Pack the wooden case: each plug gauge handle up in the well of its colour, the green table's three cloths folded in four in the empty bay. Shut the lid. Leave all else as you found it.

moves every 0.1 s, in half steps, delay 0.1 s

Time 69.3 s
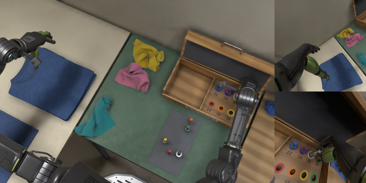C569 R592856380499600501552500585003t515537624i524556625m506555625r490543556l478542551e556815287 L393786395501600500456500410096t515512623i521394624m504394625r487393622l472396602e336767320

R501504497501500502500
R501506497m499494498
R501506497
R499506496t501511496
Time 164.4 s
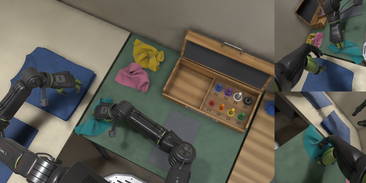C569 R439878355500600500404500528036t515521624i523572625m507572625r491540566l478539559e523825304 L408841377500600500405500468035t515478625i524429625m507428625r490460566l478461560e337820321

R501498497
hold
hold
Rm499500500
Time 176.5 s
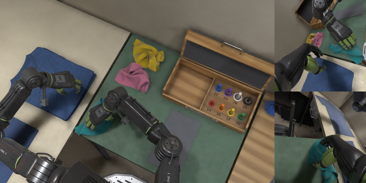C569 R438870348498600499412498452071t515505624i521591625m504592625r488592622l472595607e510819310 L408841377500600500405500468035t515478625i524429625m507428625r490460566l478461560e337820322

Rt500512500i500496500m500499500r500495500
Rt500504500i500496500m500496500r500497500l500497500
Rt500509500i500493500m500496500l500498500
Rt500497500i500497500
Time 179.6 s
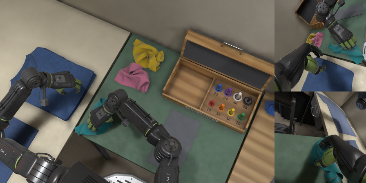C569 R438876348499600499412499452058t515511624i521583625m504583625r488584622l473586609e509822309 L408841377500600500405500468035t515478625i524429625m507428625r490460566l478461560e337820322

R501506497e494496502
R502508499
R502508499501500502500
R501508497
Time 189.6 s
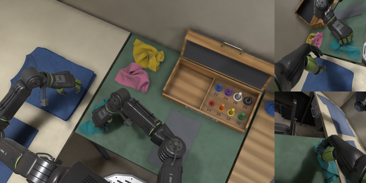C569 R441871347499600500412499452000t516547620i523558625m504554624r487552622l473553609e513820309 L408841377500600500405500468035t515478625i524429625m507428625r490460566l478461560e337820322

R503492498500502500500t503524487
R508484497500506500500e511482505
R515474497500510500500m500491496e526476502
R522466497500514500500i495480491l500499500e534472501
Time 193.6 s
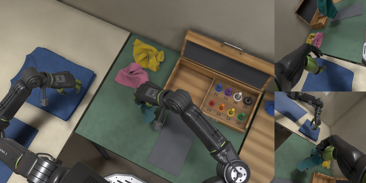C569 R485806353485599509416483551000t517547622i527557626m505555626r487549622l472550609e561789285 L408841377500600500405500468035t515478625i524429625m507428625r490460566l478461560e337820322

hold
hold
hold
hold
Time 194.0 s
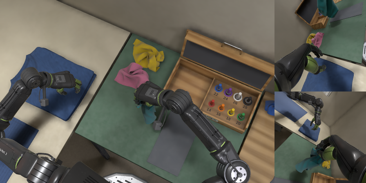C569 R485806353485599509416483551000t517547622i527557626m505555626r487549622l472550609e561789285 L408841377500600500405500468035t515478625i524429625m507428625r490460566l478461560e337820322

hold
hold
hold
hold
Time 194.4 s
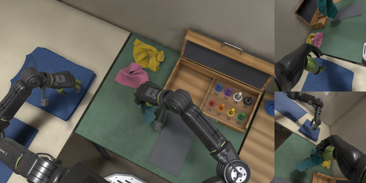C569 R485806353485599509416483551000t517547622i527557626m505555626r487549622l472550609e561789285 L408841377500600500405500468035t515478625i524429625m507428625r490460566l478461560e337820322

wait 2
Lt500501500i500498501
Lt500507501i500491502m500496501r500500503
Lt500519501i499479502m499485502r499500521l502504510
Lt500527500i498475500m498477502r497477548l500493535
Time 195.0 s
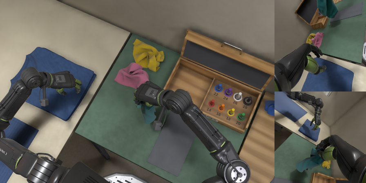C569 R485806353485599509416483551000t517547622i527557626m505555626r487549622l472550609e561789285 L408841377500600500405500468038t515480625i524425626m507427625r490460567l478461560e337820322

Lt500526498i497478498m498473500r497450552l495462547
Lt500517497i498486497m498479498r498440533l490435532
Lm499488498r500458509l493447511
Li500497499r501480499l498471495
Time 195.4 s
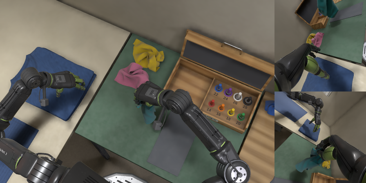C569 R485806353485599509416483551000t517547622i527557626m505555626r487549622l472550609e561789285 L408841377500600500405500468096t515510624i521396625m504396626r487409624l472415609e337820322

Lr500489498l501488494
hold
hold
hold
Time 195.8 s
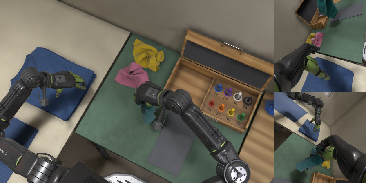C569 R485806353485599509416483551000t517547622i527557626m505555626r487549622l472550609e561789285 L408841377500600500405500468096t515512623i521394624m504394625r487394622l473398603e337820322

R501498497500502500500 L507496495499498498500t500485501i500510501m500511500r500511500l500510505
R501498497500506500500 L513496494497494495500t500484501i500512501m500512500r500512500
R501498497500512500500 L520494494492492491500t500486501i500513501m500512500r500512500l500510505
R502498496500516500500 L524494493489490488500t500489500i500511500m500512500r500512500l500511502
R501498494500518500500 L530494491488486486500t500487500i500511500m500512500r500512500l500511501
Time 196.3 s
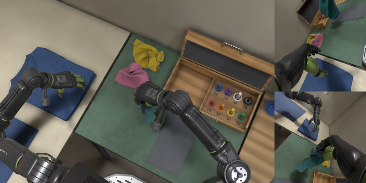C569 R485806353486599509418483554000t517547622i527557626m505555626r487549622l472550609e561788285 L410841376502600498406501465079t515498624i521405626m504404625r487404622l473407608e337820322

R501498497501520502500 L535494491487484485500t500488500i500510500m500512500r500512500l500513500
R501498497501520502500 L536492490488484482500t500489500i500511500m500512500r500512500l500511500
R501498494500520500500 L536494490486484483500t500491500i500512500m500512500r500512500l500505500
R499498496500522500500 L536494490486484483500t500498500i500502500m500501500r500505500l500499500
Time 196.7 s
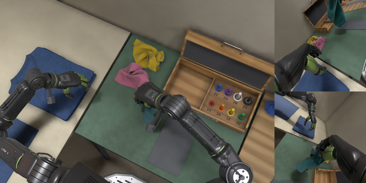C569 R485806353487598511427483566000t517547622i527557626m505555626r487549622l472550609e562787283 L418839374516598488412508454049t515484625i521420626m504420625r487420622l473423609e338823323

R501498497502522499500 L535492491486484483500t501486497i500507498m500504499r500505500l500501500
R501498497502520499500e503480493 L536494490486484483500t500498499i500504499r500502500l500502500
R502498496500520500500 L536494490487484485500t501486497i500511498m500507499
R502498496500522500500 L536494490487484485500t500505501i500500501m500503501
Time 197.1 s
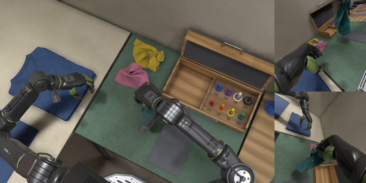C569 R485806353490599514439483577000t517547622i527557626m505555626r487549622l472550609e563783281 L427838372530593479419513443030t515473623i521429624m504426625r487428622l473425609e340826323

R499500496500522500500 L536494490486484483500t500495499i500501500m500501500
R498498497500520500500 L535494488488484482500t499507502i500496501m500500501
R501496497500518500500 L534494489489484483500
R501498497500512500500 L520496494493490490500
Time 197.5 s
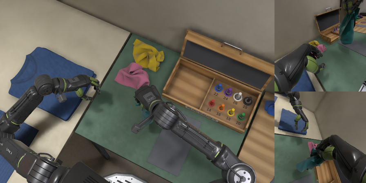C569 R485806353492599515452483586000t517547622i527557626m505555626r487549622l472550609e562780281 L435837370544586474428516432027t515472623i521431625m504429625r487428622l473426609e342831322

hold
L501498497
hold
hold
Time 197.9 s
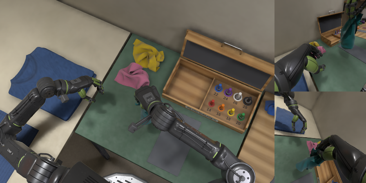C569 R485806353493599515457483589000t517547622i527557626m505555626r487549622l472550609e562779282 L438836369549583473432517428032t515477625i521429625m504429626r487428622l473426609e343832322

hold
hold
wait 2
R502498496500510500500 L517496493493494493500
R501498494500518500500 L532496490488486486500
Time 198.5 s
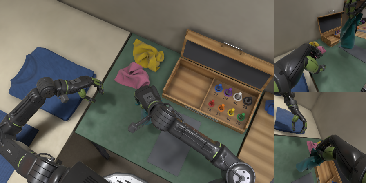C569 R485806353493599515457483588000t517547622i527557626m505555626r487549622l472550609e562779282 L438836369549583473432517429032t515477625i521429625m504429626r487428622l473426609e343832322

R499498496501520502500 L536496490486484483500
R501498497500522500500 L537494487486484483500
R501498497500522500500 L537494487486484483500
R499498496502522499500 L535494488486484483500
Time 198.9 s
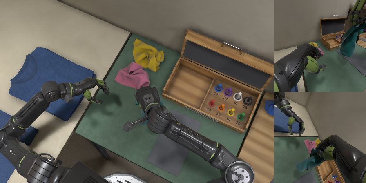C569 R485806353495599516470483594000t517547622i527556626m505555626r487549622l472550609e560777283 L445836367561574471442516420032t515477625i521429625m504429626r487428622l473426609e346837321

R499498496502522499500 L536496490486484483500
R501498497500520500500 L538496488487484485500e529538492
R501498497500520500500 L537496487487484485500
R501498497500522500500 L537496487486484483500
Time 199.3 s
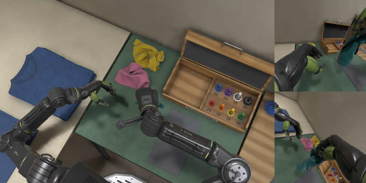C569 R485806352497599517486483597000t517547622i527556626m505555626r487549622l472550609e558774285 L454834365573562471454513412032t515477625i521429625m504429626r487428622l473426609e351844320

R499498496500522500500e482478510 L537496487486482483500
R501498497500520500500 L537498487487484485500
R501498497500520500500 L537498487487484485500
R501498497500520500500i493480491 L537498487487484485500
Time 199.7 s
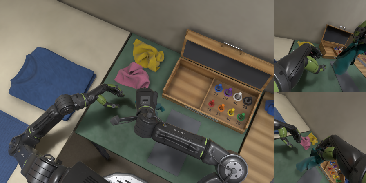C569 R485806352500599517502483598000t517547622i527556626m505555626r487549622l472550609e555771287 L462833363583550475466508406032t515477625i521429625m504429626r487428622l473426609e358852317

R501498497500518500500 L534496489487486485500
R501498497502516499500i495479490 L529496490489488488500
R501498497502514499500i501476489 L522496490492490491500
R499498496500508500500 L516498491495494493500
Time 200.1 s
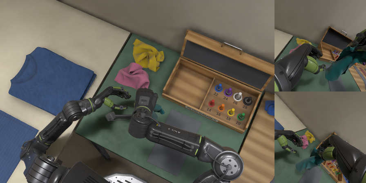C569 R485807353503598517515483597000t515547622i518559627m504555626r487549622l472550609e551769289 L470832361590538479477502403032t515477625i521429625m504429626r487428622l473426609e368860313

R501498497500504500500 L508498494498496497500
L503498498
hold
hold
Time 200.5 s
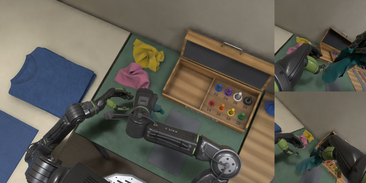C569 R485807353504598517520482596000t516547622i519559626m505555626r487549622l472550609e550768290 L472832360592534482481500402032t515477625i521429625m504429626r487428622l473426609e371863311

hold
hold
hold
hold
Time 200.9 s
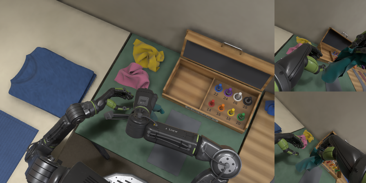C569 R485807353504598517519482597000t516547622i519559626m505555626r487549622l472550609e550768290 L472832361592534482480500402032t515477625i521429625m504429626r487428622l473426609e371863311

hold
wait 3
L501500497
Re501492502 Le495488489
Re502486503 L501500497e492478481
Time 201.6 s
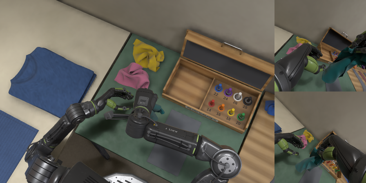C569 R485807353504598517519482597000t516547622i519559626m505555626r487549622l472550609e550768290 L472832361592534482480500402032t515477625i521429625m504429626r487428622l473426609e371863311

Re503484505 Le493472478
Re503486505 L501500497e493472478
Re503486505 Le494472480
Re502488503 L499498496e495478486
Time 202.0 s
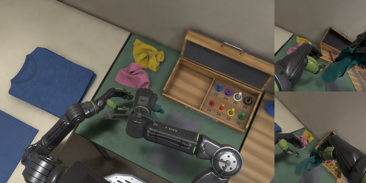C569 R485806353503598517519482597000t516547622i519559626m505555626r487549622l472550609e551765291 L472832361592534482480500402032t515477625i521429625m504429626r487428622l473426609e370857307

R499498496 Le497486492
hold
hold
hold
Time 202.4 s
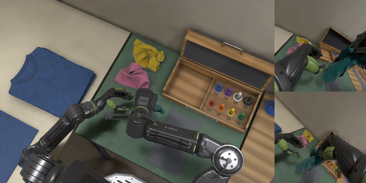C569 R485806352503598517519482597000t516547622i519559626m505555626r487549622l472550609e551763291 L472832361592534482480500402032t515477625i521429625m504429626r487428622l473426609e369854304

hold
hold
hold
L508498497
L516500499
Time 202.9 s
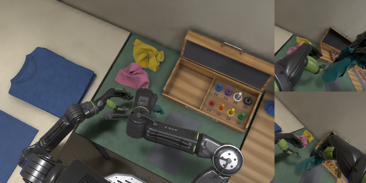C569 R485807352504598517519482597000t516547622i519559626m505555626r487549622l472550609e551763291 L472832361592534482481500402032t515477625i521429625m504429626r487428622l473426609e369854304

L526504499
L530506499
L532506497
L534506496500502500500
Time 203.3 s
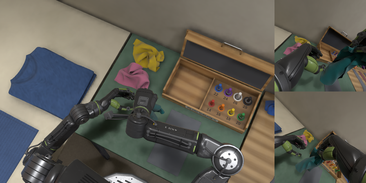C569 R485806352504598517519482597000t516547622i519559626m505555626r487549622l472550609e551763291 L476833361592534482480500402032t515477625i521429625m504429626r487428622l473426609e373856305

L534508496
L533508495
L532508493
L530510491
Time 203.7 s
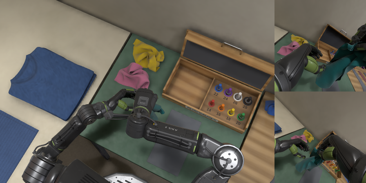C569 R485806352504598517519482597000t516547622i519559626m505555626r487549622l472550609e551763291 L484835360592534481479500402032t515477625i521429625m504429626r487428622l473426609e380858306

L525508490
L517504493
L508500497
hold
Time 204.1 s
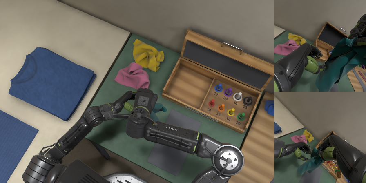C569 R485806352504598517519482597000t516547622i519559626m505555626r487549622l472550609e551763291 L489837359592534481480500402032t515477625i521429625m504429626r487428622l473426609e385860305

L501498497
hold
hold
hold
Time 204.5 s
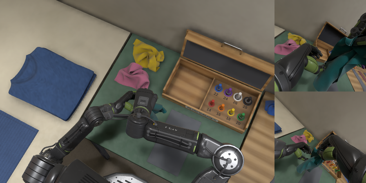C569 R485806352504598517519482597000t516547622i519559626m505555626r487549622l472550609e551763291 L490837359592534481480500402032t515477625i521429625m504429626r487428622l473426609e386860305

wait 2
L503500498
L508502497
L513504494
L517506493
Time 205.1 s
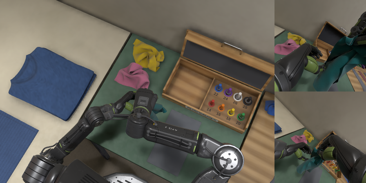C569 R485806352504598517519482597000t516547622i519559626m505555626r487549622l472550609e551763291 L490837359592534481480500402032t515477625i521429625m504429626r487428622l473426609e386860304

L518506495
R501498497 L518504495500498500500
L517504493
L517506493
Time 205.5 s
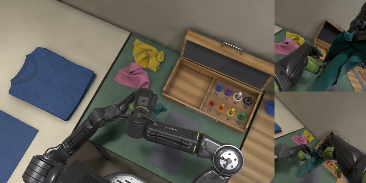C569 R485806352504598517519482597000t516547622i519559626m505555626r487549622l472550609e551763291 L494839358592534481480500402032t515477625i521429625m504429626r487428622l473426609e390861303

L514506495
L509504496
L505500497
hold
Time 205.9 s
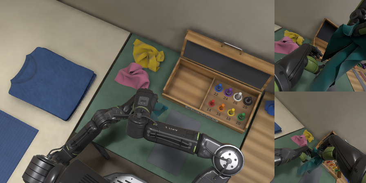C569 R485806352503598517519482597000t516547622i519559626m505555626r487549622l472550609e551763291 L497840358592534482480500402032t515477625i521429625m504429626r487428622l473426609e393862302

hold
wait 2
L499490496
L499484496
L499482496
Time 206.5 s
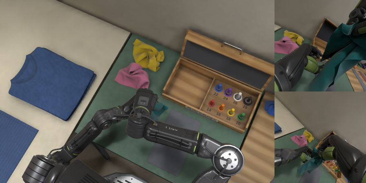C569 R485807352503598517519482597000t516547622i519559626m505555626r487549622l472550609e551763291 L498840357592534482480500402032t515477625i521429625m504429626r487428622l473426609e393862302

L499482496
L499482496
L499482496
L499488496
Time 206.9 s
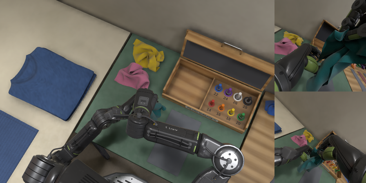C569 R485806352503598517519482597000t516547622i519559626m505555626r487549622l472550609e551763291 L497836357592534482480500402032t515477625i521429625m504429626r487428622l473426609e394861303

L501494497
hold
hold
hold
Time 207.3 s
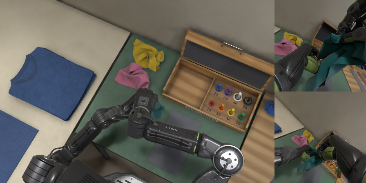C569 R485806352503598517519482597000t516547622i519559626m505555626r487549622l472550609e551763291 L497835356592534482480500402032t515477625i521429625m504429626r487428622l473426609e395861303

hold
L499498498
hold
hold
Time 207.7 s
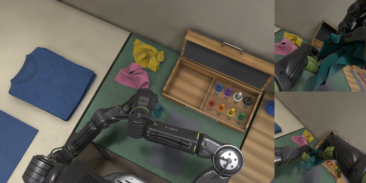C569 R485806352503598517519482597000t516547622i519559626m505555626r487549622l472550609e551763291 L497835356592534482480500402032t515477625i521429625m504429626r487428622l473426609e395861303

L499498498
hold
hold
hold
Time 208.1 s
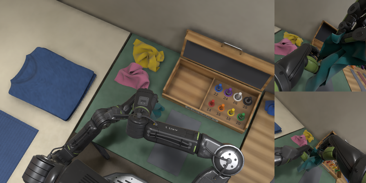C569 R485806352503598517519482597000t516547622i519559626m505555626r487549622l472550609e551763291 L497835357592534482480500402032t515477625i521429625m504429626r487428622l473426609e395861303

Lt500494500i500504500m500506500r500505500l500505500
hold
Lt500494500i500505500m500506500r500505500l500505500
Lt500495500i500505500m500506500r500505500l500505500
Lt500496500m500506500r500505500l500505500
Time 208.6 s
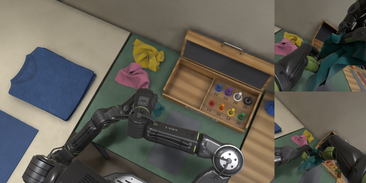C569 R485806352503598517519482597000t516547622i519559626m505555626r487549622l472550609e551763291 L497835357592534482480500402022t515471625i521433625m504435626r487433622l472431609e395861303

Lt500495500i500505500m500506500r500505500l500505500
Lt500495500i500505500m500506500r500505500l500505500
Lt500495500i500505500m500506500r500505500l500505500
Lt500495500i500505500m500506500r500505500l500505500
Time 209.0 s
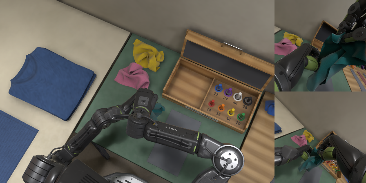C569 R485806352503598517519482597000t516547622i519559626m505555626r487549622l472550609e551763291 L497835357592534482480500402010t515466625i521439625m504442626r487439622l472437609e395861303

Lt500495500i500505500m500506500r500505500l500505500
Lt500495500i500505500m500506499r500505500l500505500
Lt500494500i500505500m500506499r500505500l500506500
Lt500493499i500506499r500506500l500506500
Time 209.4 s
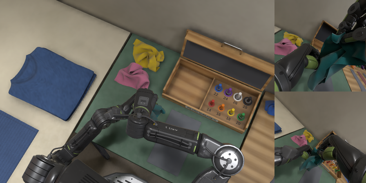C569 R485806352503598517519482597000t516547622i519559626m505555626r487549622l472550609e551763291 L497835357592534482480500402000t515461625i521444626m504449626r487445622l472443609e395861303

Lt500493499i500508499r500506500l501506500
Lt500497499i500508498
Lt501488496i499507497m500505497
Lt503473489i498514494m501509495
